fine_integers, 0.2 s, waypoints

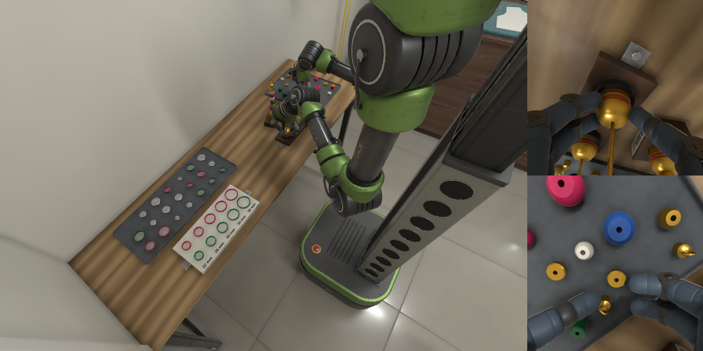R 494 -248 857, 0 0 -100, -78 62 0, 24, tips 0 -21 129, 12 20 131, -12 20 131. L 427 -15 869, 10 -25 -96, 93 37 0, 25, tips 0 21 145, 12 -21 146, -12 -20 147. Base. Camera 29 603 1629, 38 -42 -82, -82 -57 -8
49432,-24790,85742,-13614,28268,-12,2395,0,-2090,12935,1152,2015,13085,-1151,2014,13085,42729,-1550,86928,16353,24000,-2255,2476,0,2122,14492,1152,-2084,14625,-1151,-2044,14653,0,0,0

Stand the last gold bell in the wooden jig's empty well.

49427,-24766,85727,-13613,28271,-11,2403,0,-2107,12928,1151,2045,13042,-1152,2044,13042,42823,-1583,86282,16345,23987,-2252,2293,0,2123,14492,1152,-2085,14625,-1151,-2045,14653,0,-1,-1
